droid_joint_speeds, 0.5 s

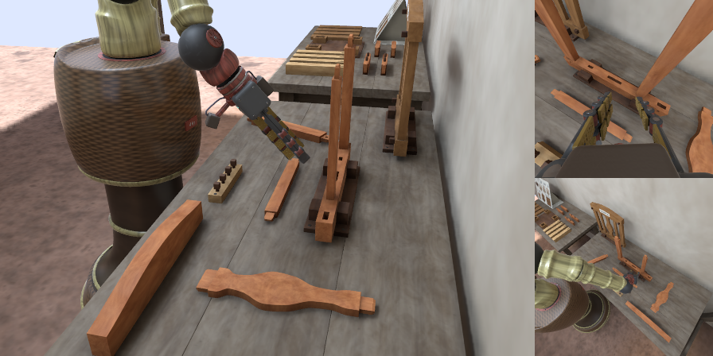R joints 37 7 67 72 69 38 -138, 594 -229 144, 55 31 -78, 63 -76 14, 48. Torso joints 208. Base. Camera 894 -1063 553, -35 81 -47, 92 39 -2

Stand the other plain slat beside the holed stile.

[-0.32, 0.21, -0.39, 0.18, -1.25, -0.25, 0.65, 0.64, 0.000, 0.000, 0.000, 0.000]
